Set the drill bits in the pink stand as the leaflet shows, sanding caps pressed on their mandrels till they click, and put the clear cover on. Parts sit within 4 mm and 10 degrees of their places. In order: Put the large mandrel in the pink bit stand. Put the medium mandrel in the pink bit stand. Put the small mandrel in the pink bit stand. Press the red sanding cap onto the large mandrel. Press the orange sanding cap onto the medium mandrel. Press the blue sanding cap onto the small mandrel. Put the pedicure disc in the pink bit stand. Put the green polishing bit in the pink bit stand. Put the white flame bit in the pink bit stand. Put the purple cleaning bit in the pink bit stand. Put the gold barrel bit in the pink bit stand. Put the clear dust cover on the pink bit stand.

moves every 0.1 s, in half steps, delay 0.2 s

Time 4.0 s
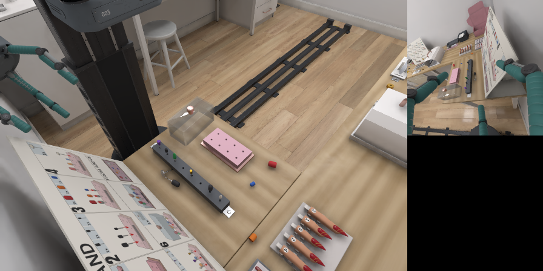C551 R421579341575554463467483407128e375481373

hold
B500505500
B500518500
B500534500
B500546500
B500551500
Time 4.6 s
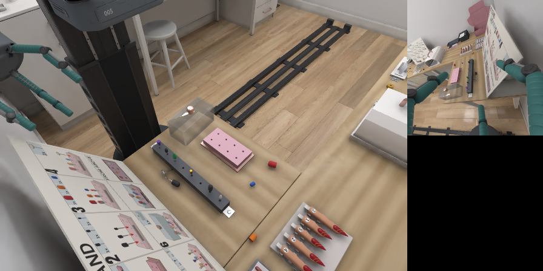C551 R424579343576554463467483407128e378481376

B500548500
B500537500
B500521500
hold
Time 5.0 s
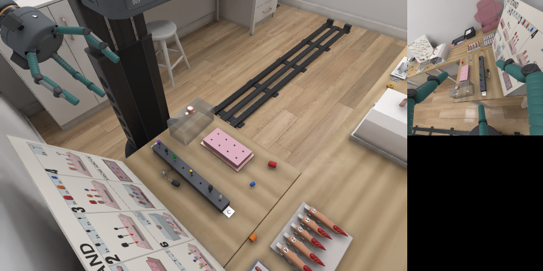C551 R440579360575554463467482407128e392481390

hold
hold
hold
hold
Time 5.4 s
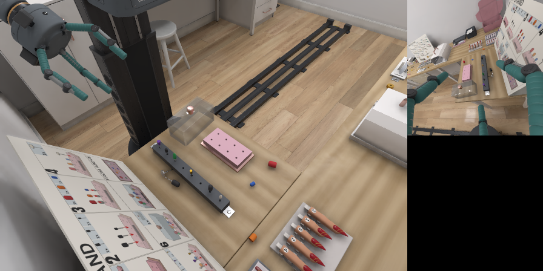C551 R441579361575554463467483407128e396481394

hold
hold
hold
R500506500e500506500
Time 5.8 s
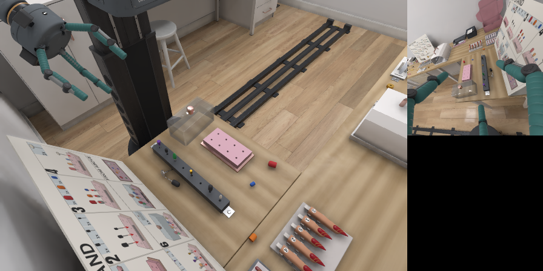C551 R442579361575554463467483407128e396481394

R500518500e498518498
R500530500e500530500
R500542500e498540500
R500552500e496550499
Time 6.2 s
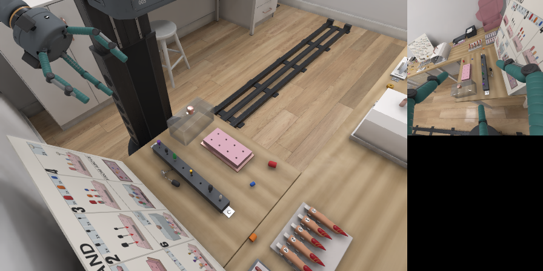C551 R442582361576554463467483407128e396483394

R500550500e498548500
R500544500e500544500
R500538500e500538500
R500534500e500534500
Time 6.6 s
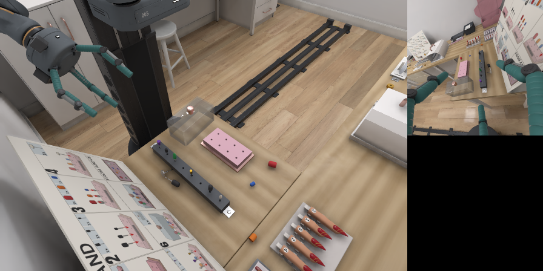C551 R442593362576554463467483407128e395493394

R500536500e500536500
R500536500e500534500
R500536500e500536500
R500536500e502538502
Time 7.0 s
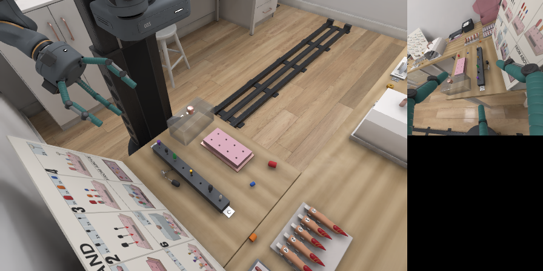C551 R442601362576554463467483407128e395501394

R500540500e502540502
R500544500e500544500
R500542500e500542500
R500532500e507534503
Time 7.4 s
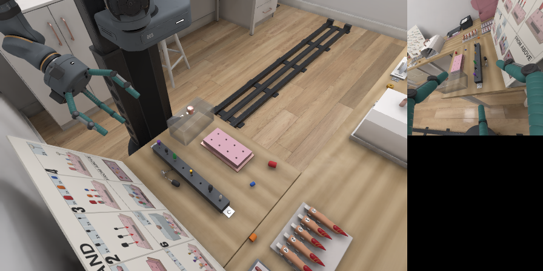C551 R442609362575554463467483407128e395510394

R500518500e509522504
Re504506501
hold
R500502500
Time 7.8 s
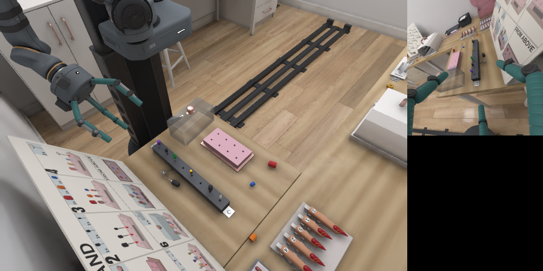C551 R442615361575554463467483407128e396517394

hold
hold
R504488497504502501460
R508478490509504504460
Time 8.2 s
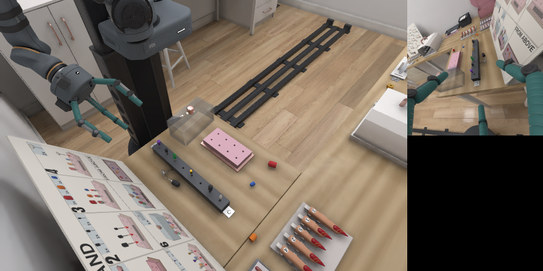C551 R442615361576554463467483407128e396517394

R517486483516508509460
R524502475523512512460
R527512471527514515460
R527512471528514517460
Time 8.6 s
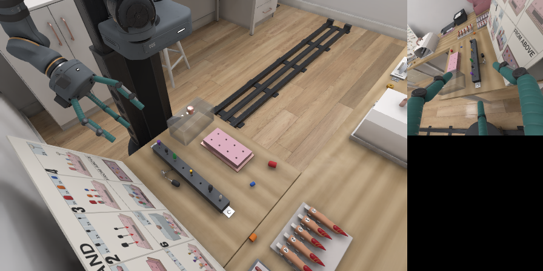C551 R444612359571561465463490408108e404511394

R529510470526516518460
R527510471526518518460
R527512469526520518460
R527512469524520520460
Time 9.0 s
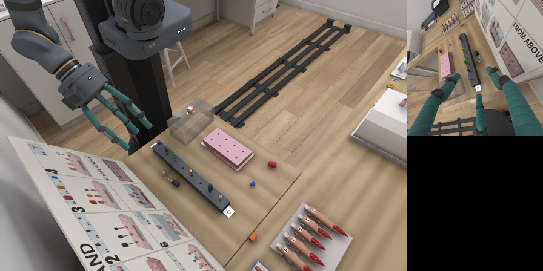C551 R451615353558576472454503411071e421505390

R527510469522520520468
R527508471522522520500
R527508471522522520500
R529510470520522521500
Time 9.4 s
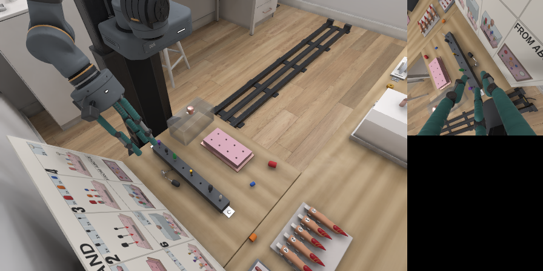C551 R457618346542588480440511421035e437502388

R529510468518524521500
R527510469518524521500
R527508469516524522500
R529510470516526522500
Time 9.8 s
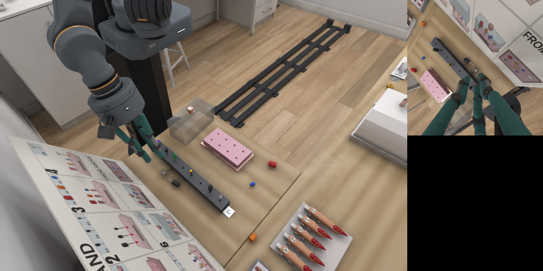C551 R463620340525596489426511433026e450502385

R528512473514526522500
R524518473512522522500
R517526481507516517500
R510534488504510511500
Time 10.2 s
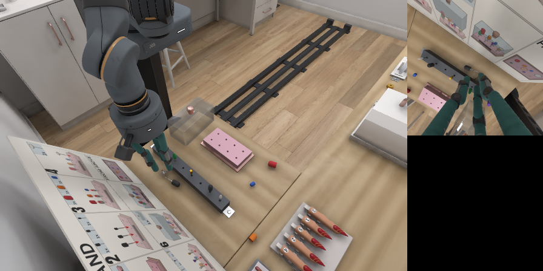C551 R469622333507600497414505448026e461507379

R503528495
R502518498
hold
hold
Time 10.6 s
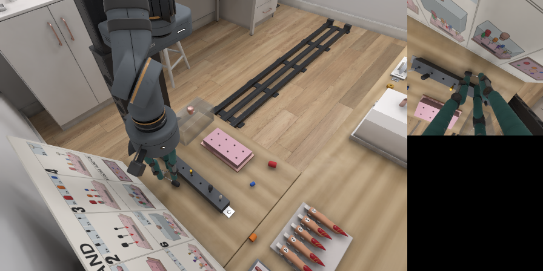C551 R471628331500600501411500454026e467513373

R500500500500502500500
hold
hold
R500508502
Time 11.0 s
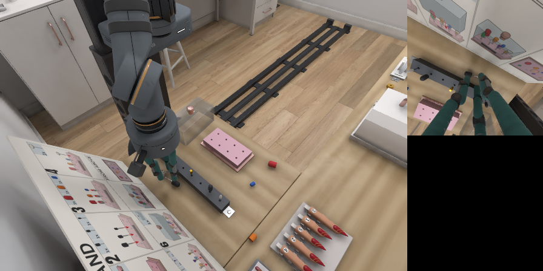C551 R471629331500600500411500455026e467514373

R500516502
R500516502
R500512502
hold
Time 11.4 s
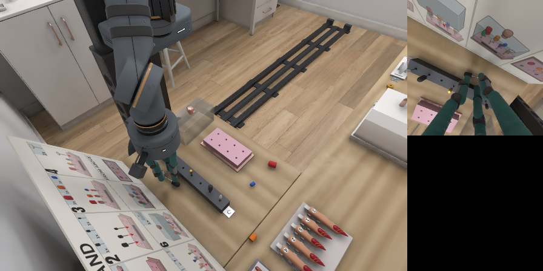C551 R471631331500600501411500455026e467515372

hold
hold
R500502500
R500504500
R500506498
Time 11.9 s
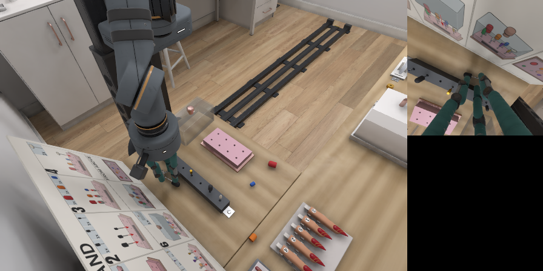C551 R471632331500600500411500455026e467515371

R500506498
R500506500
R500504500
R500504500
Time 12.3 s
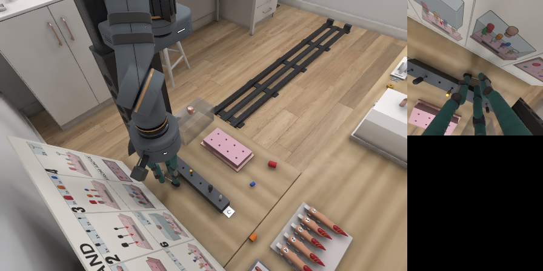C551 R471633331500600500411500455026e467516371

R500500500
hold
hold
hold
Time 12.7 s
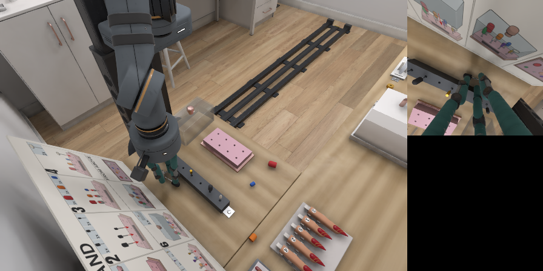C551 R471633331500600500411500455026e467516371

hold
hold
R498500498
R495502495
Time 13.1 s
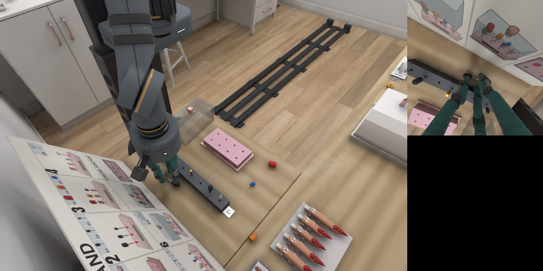C551 R471634331500600500411500455026e467516371

R494504491
R494504491502502500500
R495504495
R498504498
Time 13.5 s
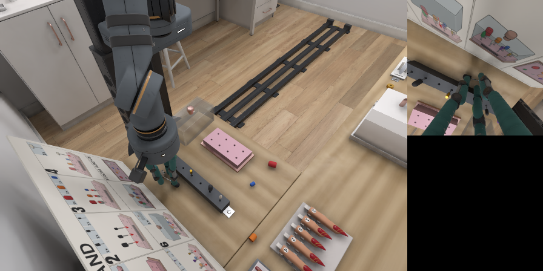C551 R470634330500600500411500455026e467517370

hold
hold
R500496500500500502500
R500488500
R500486500
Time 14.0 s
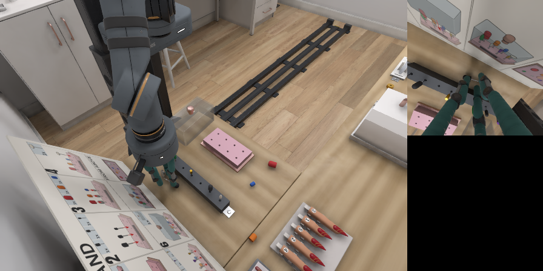C551 R470634329500600501411501455026e466517369

R500490500
R500494500
hold
R500500500498498500500
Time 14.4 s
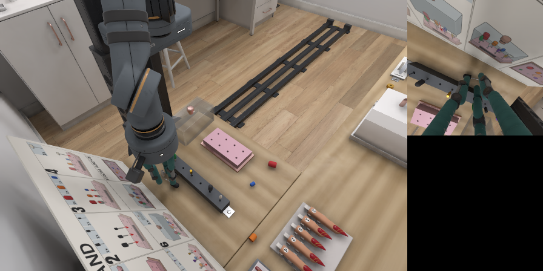C551 R470631329500600501411500455026e466516370

hold
R500500500500500500500
hold
hold
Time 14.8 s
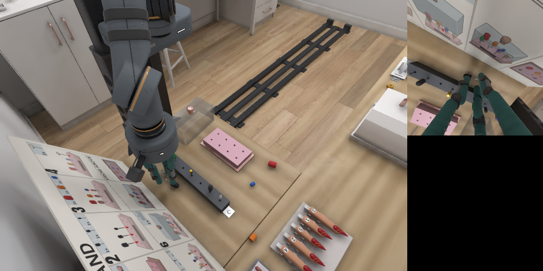C551 R470631329500600500411500455026e467515371

R513494494
R528490487
R534496484
R530506485502498500500
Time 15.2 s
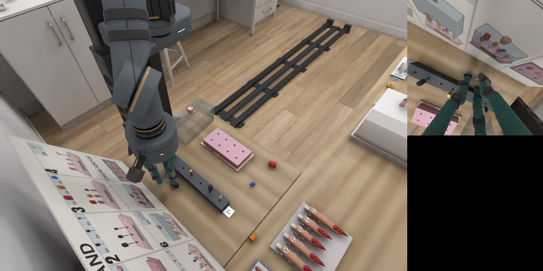C551 R471630329500600500411500455026e467516371

R517510491
R505510495
R500506500
hold
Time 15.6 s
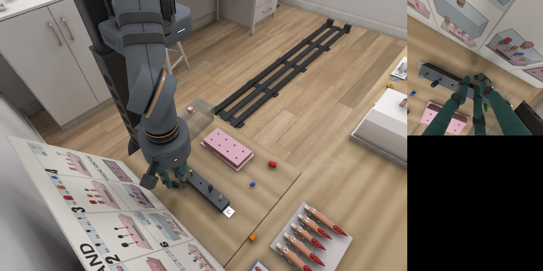C551 R477631326499600502411500454026e470518369

hold
hold
R500512500498500498500
R500524500
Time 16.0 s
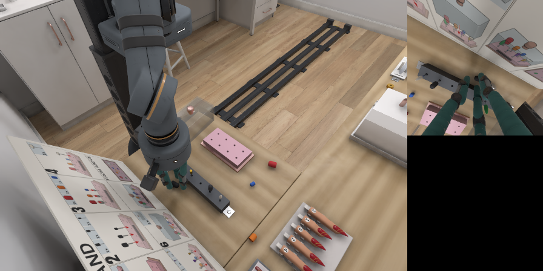C551 R477632326500600501411500454026e470519369

R500524500
R502514498
R502506500
hold
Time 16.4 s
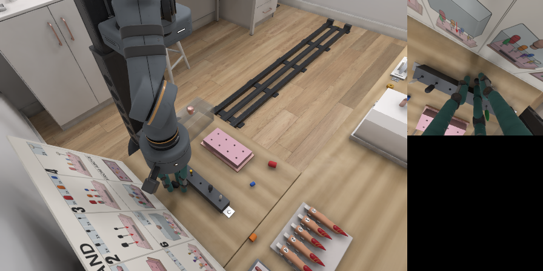C551 R477635326500600501411501454026e470521368

R500500500
hold
R500500500500500500483
hold
R500500500
hold
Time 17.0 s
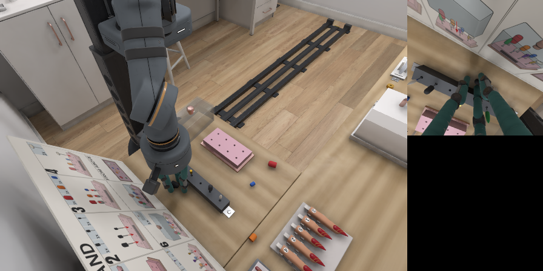C551 R477636326500600500411500454025e471521367

hold
hold
hold
hold
